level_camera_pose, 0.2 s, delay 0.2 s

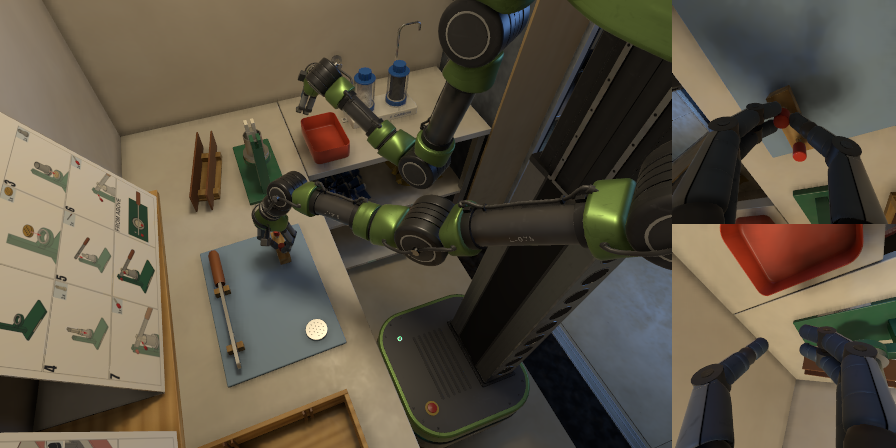R -122 791 1086, -37 87 31, -8 30 -95, 34, tips 0 -26 145, 12 25 146, -12 25 147. L -173 922 630, 9 100 -2, -98 9 16, 9, tips 0 14 146, 12 -12 147, -12 -13 147. Base. Camera 993, -2 80 60, 100 2 0
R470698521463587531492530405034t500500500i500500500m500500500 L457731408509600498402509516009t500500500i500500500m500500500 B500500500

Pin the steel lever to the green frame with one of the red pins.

R470698522463587531492530405034i500499500 L457728407509600498402509516000t500486493i500509495m500512495
